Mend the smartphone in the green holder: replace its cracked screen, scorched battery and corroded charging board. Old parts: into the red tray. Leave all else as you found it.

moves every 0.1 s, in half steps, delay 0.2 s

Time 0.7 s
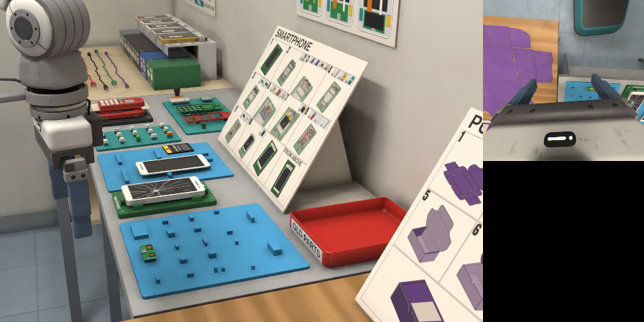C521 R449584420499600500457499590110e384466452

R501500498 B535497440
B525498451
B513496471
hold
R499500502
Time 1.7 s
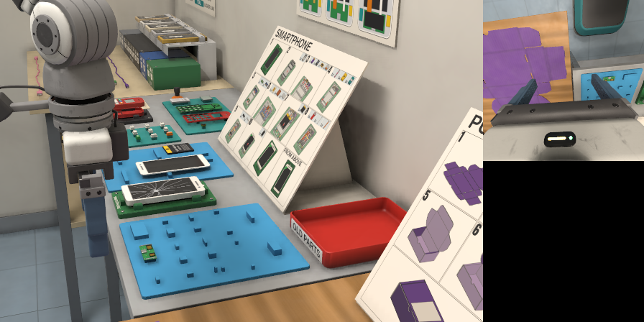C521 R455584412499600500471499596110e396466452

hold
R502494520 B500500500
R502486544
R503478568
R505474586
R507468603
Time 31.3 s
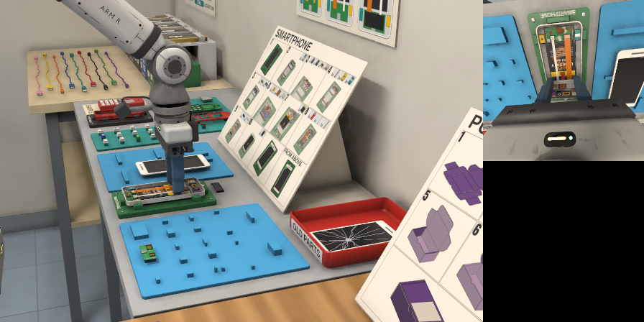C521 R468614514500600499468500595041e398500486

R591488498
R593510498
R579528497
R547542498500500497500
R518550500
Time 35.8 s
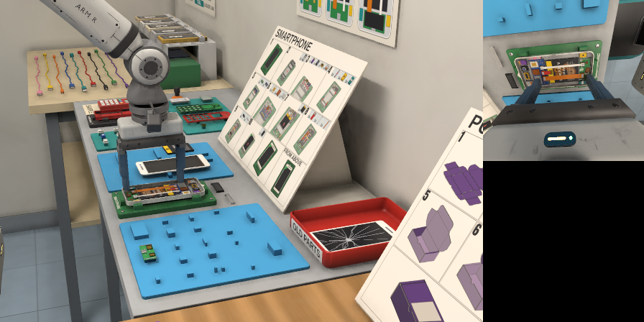C521 R457615515498600505405500469092e391498484

hold
hold
R500504500502498501500
R500510500
R500510500
R498508499
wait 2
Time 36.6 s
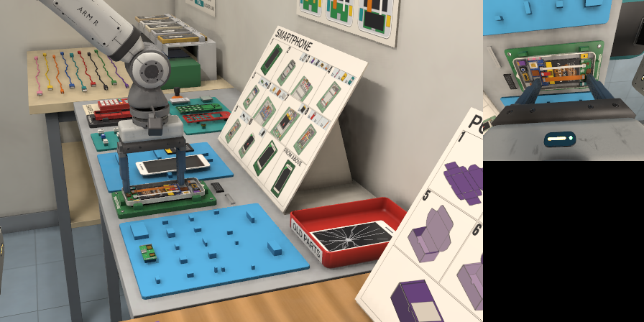C521 R457617515498600505405500468092e392498485

R500500500500500500496
hold
R500500500500500500496
hold
R500500500500500500496
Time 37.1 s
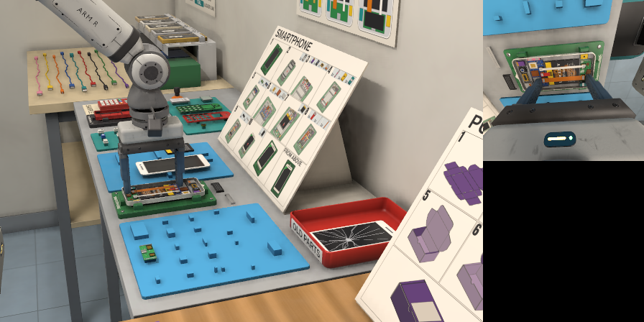C521 R457617515498600506405500468086e392498484

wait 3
R496500499
R494500498
R491500498
hold
R500500500
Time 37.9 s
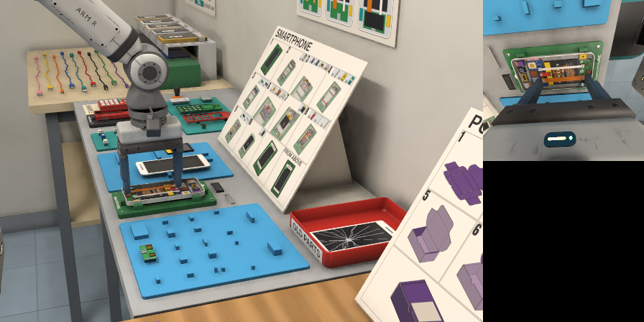C521 R456617514498600506405500468085e391498484

hold
hold
R500492500
R501482498
R509468484
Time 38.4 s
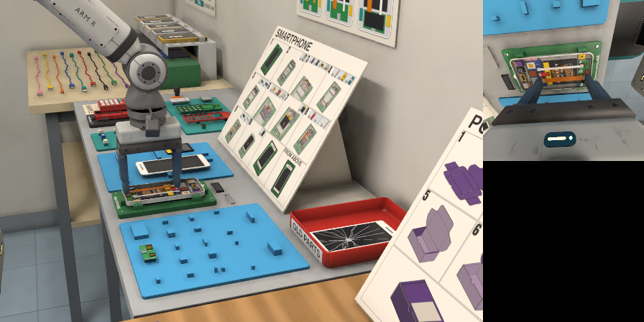C521 R456616514498600505405500468085e391498484

R520462467
R535472443
R548488425
R549510424
R540526437
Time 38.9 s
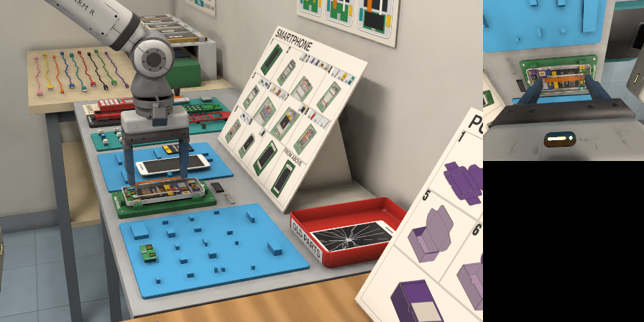C521 R463609503498600506405500468085e390497480

R524540463
R509546484
R501538496
R500524500
R500512500
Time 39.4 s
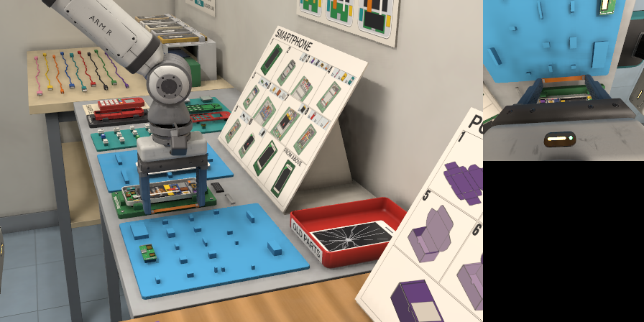C521 R469619494498600506405500468085e400500479

hold
hold
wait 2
R500500500500498500514
R500500500500498500507
hold
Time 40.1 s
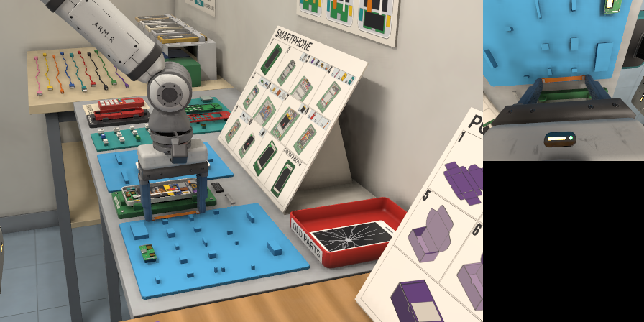C521 R469620494498600506405500468085e401500479

hold
hold
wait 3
R500484500
R499468502
R491454511
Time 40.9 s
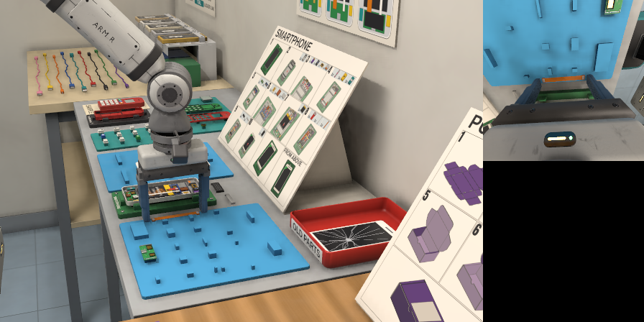C521 R469620494498600506406500467092e400500479

R483448523496502499500
R471462541491502498500
R462484554490500497500
R466506550490500497500
R473520535490500497500
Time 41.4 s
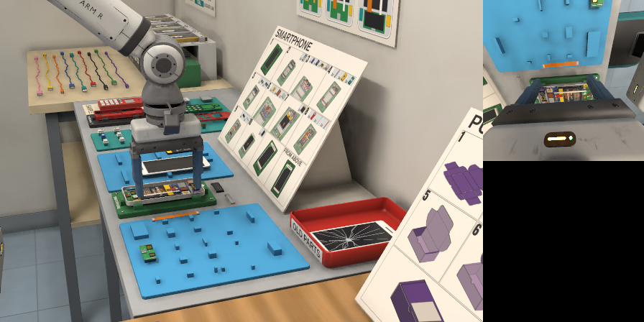C521 R464609500499600501405500468092e390497481

R486524520493500499500
R495522506
R500514500
hold
hold
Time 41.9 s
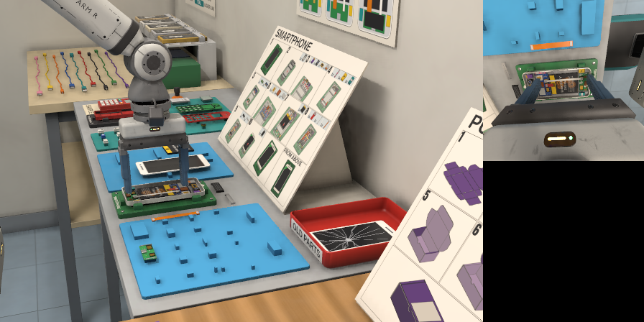C521 R459614507501600495405499468092e391498484

hold
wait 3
R500506500500502500500
R500512500
R500512500
R500508500
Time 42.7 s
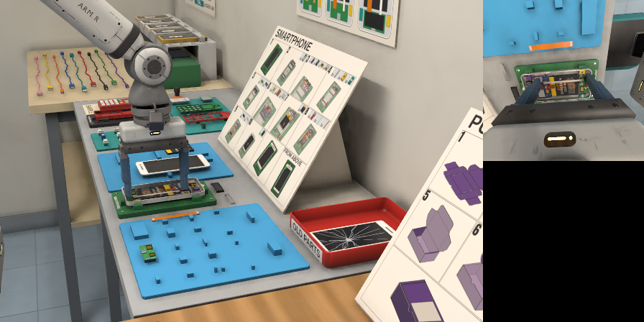C521 R460616507501600495405499469092e392498484

hold
hold
R500502500500500500496
hold
R500500500500500500496
R500500500500500500496
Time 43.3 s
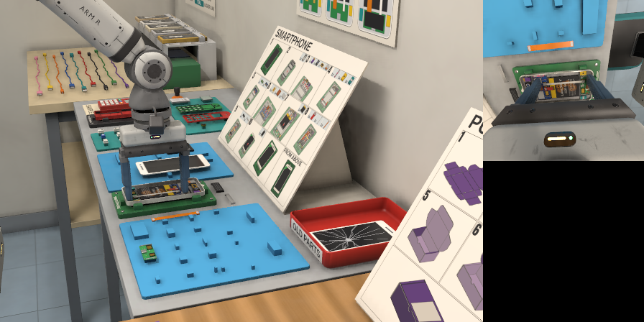C521 R460617507501600495405500469088e392498484

hold
R500502500499500502496
hold
hold
R500502500500500500500
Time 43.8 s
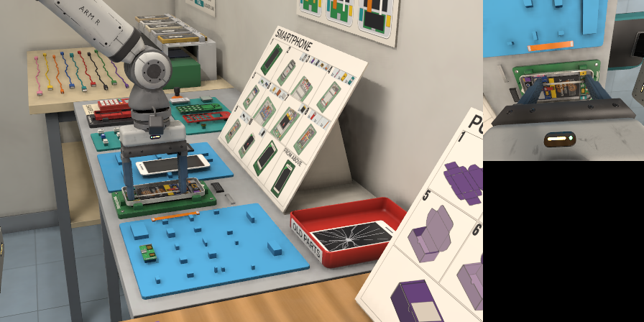C521 R460617507501600495405499469085e392498484

hold
hold
R497500497
R494500498
hold
R496500499
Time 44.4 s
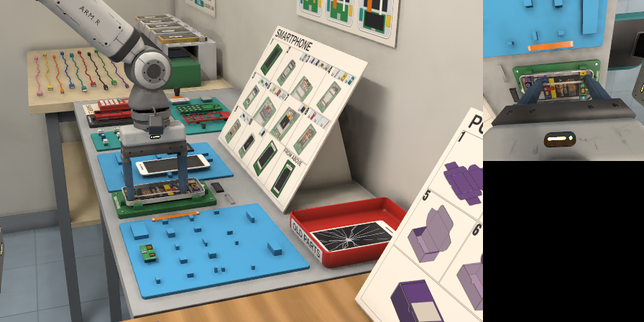C521 R460617507501600495405500469085e392498484

hold
hold
R498492499
R499482502
R495470515
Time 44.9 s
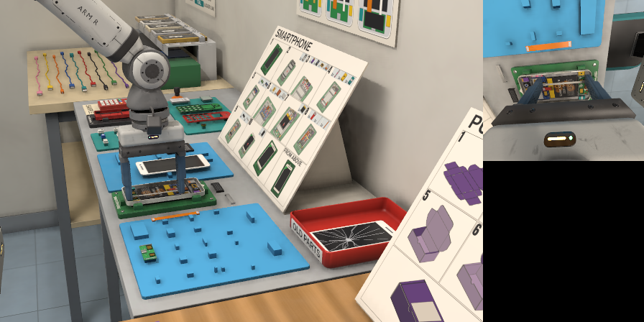C521 R459616506501600495405499469085e391498484

R491464535
R483472559
R478488578
R478510581
R481526568
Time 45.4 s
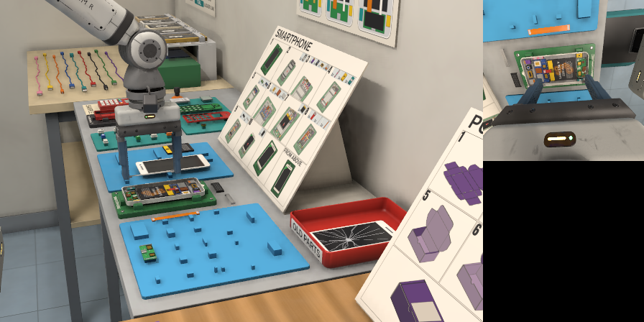C521 R455610518501600494405499469085e388497486

R489540541
R495544515
R499538502
R500524500
R500512500
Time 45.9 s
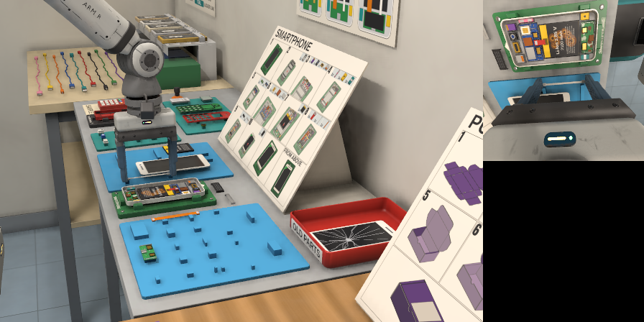C521 R453619528501600495405499469085e393500492

hold
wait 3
R500498500500500500514
R500498500500500500507
hold
hold
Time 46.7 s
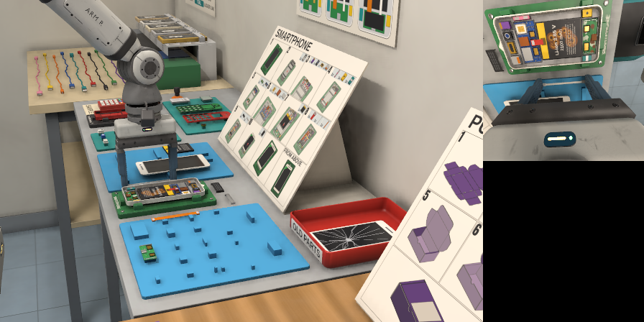C521 R453620528501600495405499469089e394500493

hold
hold
R500486500
R501470498500502500460
R501462496501504498460
R504462495500508500460
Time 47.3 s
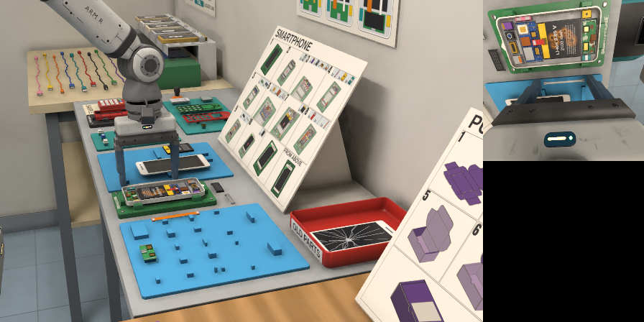C521 R453617528501600495405499469091e392499491

R511468491500522500460
R517478483500536500460
R524484475497548500460
R525488474497558500460
R525494474499568502500
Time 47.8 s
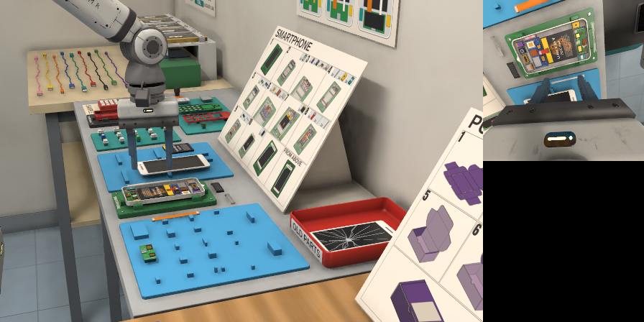C521 R456610524500600494400500495046e390498489

R523496473499572502500
R522500477497576500500
R521502478497576500500
R518506482499574502500
R517506483499570502500
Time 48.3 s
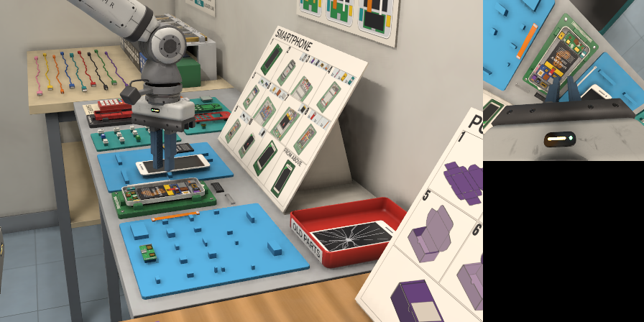C521 R463609517495600494419500559015e395499488

R513508485500564500500
R512510486500554500500
R508512491499542502500
R507514495499528502500
R503516497500514500500
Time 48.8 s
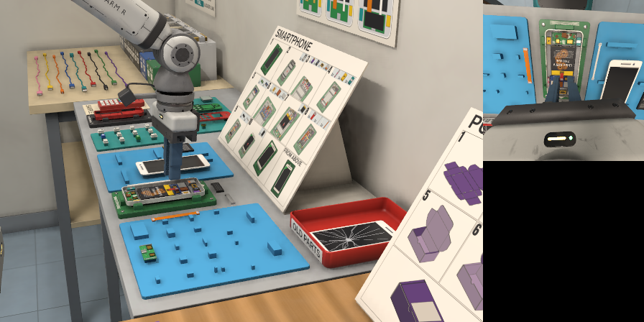C521 R466612514491600497463500593015e400501487

R501516498500506500500
R500510500
hold
hold
hold
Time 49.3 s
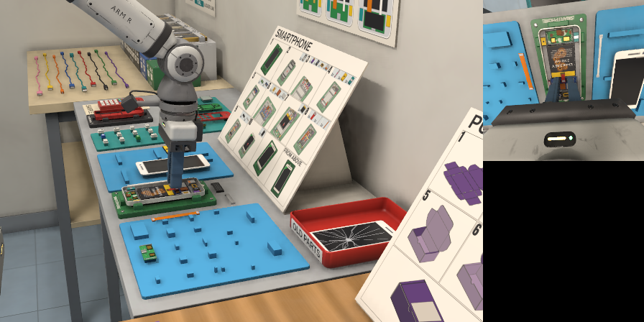C521 R467615513491600497469500595015e402502488

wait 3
R499506502
R499512502500498500500
R500512500
R500508500
hold
